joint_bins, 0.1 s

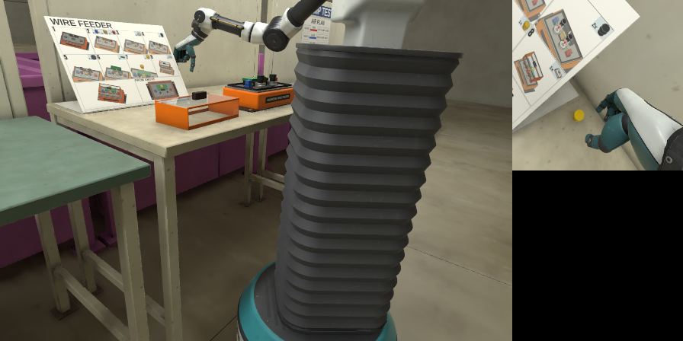R joints 32 41 66 36 -66 -1, 545 -567 956, 0 2 -100, 97 -25 -1, 31, tips 15 15 125, 15 79 125, 6 43 74, -10 40 66, -21 39 60. Torso joints 417. Base. Camera 302 861 1089, -6 -92 -38, -100 4 6

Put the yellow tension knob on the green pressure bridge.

133 122 119 118 133 130 82 128 128 128 128 128 128 128 128 128 128 128 128 128 128 128 128 128 128 128
